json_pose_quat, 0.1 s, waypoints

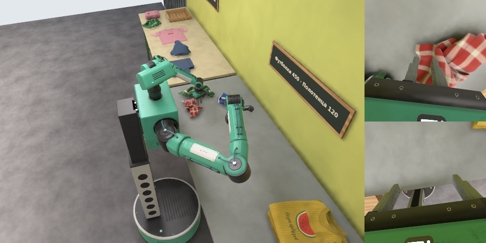R 446 -221 1249, 8 0 -100, 0 -100 0, 110. L 460 537 865, 0 0 -100, -91 -41 -1, 26. Base. Camera -23 -1190 2297, 13 73 -68, 97 -23 -6
{"right": {"position": [0.446, -0.221, 1.249], "rotation": [0.001, 0.999, 0.001, 0.040], "gripper": 0.110}, "left": {"position": [0.460, 0.537, 0.865], "rotation": [0.003, -0.839, 0.544, 0.000], "gripper": 0.026}, "base": [0.000, 0.000, 0.000]}

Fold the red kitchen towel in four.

{"right": {"position": [0.446, -0.222, 1.249], "rotation": [0.000, 0.999, 0.001, 0.040]}, "left": {"position": [0.459, 0.538, 0.868], "rotation": [0.002, -0.879, 0.476, 0.000], "gripper": 0.029}, "base": [0.000, 0.001, 0.000]}
